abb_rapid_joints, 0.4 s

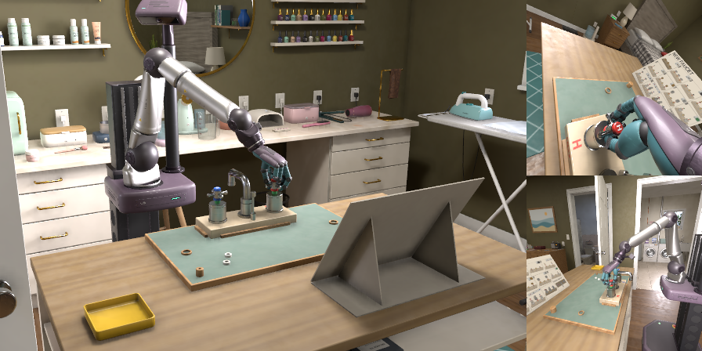R joints -24 18 9 100 13 27 -24, 488 307 132, 0 0 -100, 70 71 0, 21, tips 15 29 124, 23 62 125, 6 68 124, -10 40 62, -21 40 56. Torso joints 574. Base. Camera 2002 -533 674, -85 45 -28, 47 89 1
MoveAbsJ [-23.8,18.1,8.6,99.7,13.1,27.0,-24.1], vmax, fine, tool0;
g_MoveTo 21.1;
Set_thumb [15.3,28.9,123.8];
Set_index [23.3,61.8,125.4];
Set_middle [6.1,68.2,124.0];
Set_ring [-9.8,40.2,61.6];
Set_little [-21.0,40.1,56.1];
Set_torso [574.1];
Set_base [0.0,0.0,0.0];

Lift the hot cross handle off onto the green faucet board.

MoveAbsJ [-24.1,16.3,8.2,97.4,12.3,30.9,-22.9], vmax, fine, tool0;
g_MoveTo 4.8;
Set_thumb [16.3,41.5,120.3];
Set_index [22.5,52.7,122.4];
Set_middle [6.1,65.7,123.5];
Set_ring [-9.8,41.0,57.3];
Set_little [-21.1,40.4,52.8];
Set_base [0.0,0.1,0.0];
